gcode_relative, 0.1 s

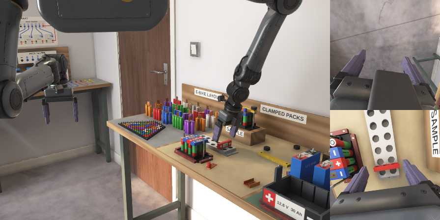R 241 -454 68, 27 12 -96, 40 -92 -1, 86. L 261 186 184, 0 0 -100, 0 -100 0, 94. Base. Camera -907 2 523, 95 -17 -27, -18 -98 -2

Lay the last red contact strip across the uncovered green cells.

T1 G91 G1 X-0.9 Y-1.1 Z-0.8 A2.8 B-6.9 C-0.3 S86.5
